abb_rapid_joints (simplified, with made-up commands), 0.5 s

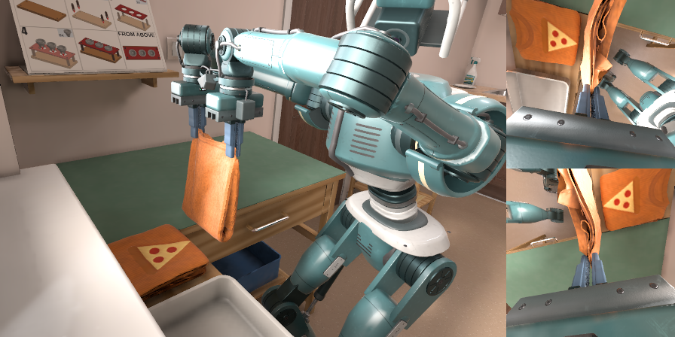R joints 102 42 -80 103 104 -105 -44, 433 -170 275, 0 1 -100, 95 31 0, 7. L joints 114 10 -93 93 113 -91 10, 389 -32 274, 0 1 -100, -96 -29 -1, 5. Torso joints 352. Base. Camera 604 585 516, -36 -85 -39, -93 37 7
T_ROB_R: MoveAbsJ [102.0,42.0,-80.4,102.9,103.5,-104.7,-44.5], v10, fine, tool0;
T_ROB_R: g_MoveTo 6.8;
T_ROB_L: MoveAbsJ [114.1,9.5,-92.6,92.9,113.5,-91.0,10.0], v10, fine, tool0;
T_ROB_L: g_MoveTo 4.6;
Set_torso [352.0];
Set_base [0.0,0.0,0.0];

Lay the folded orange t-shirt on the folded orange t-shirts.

T_ROB_R: MoveAbsJ [102.0,41.9,-80.4,102.7,103.4,-104.6,-44.7], v60, fine, tool0;
T_ROB_R: g_MoveTo 5.4;
T_ROB_L: MoveAbsJ [114.0,9.5,-92.7,92.6,113.5,-91.1,9.9], v50, fine, tool0;
T_ROB_L: g_MoveTo 4.1;
Set_base [2.5,1.0,3.0];
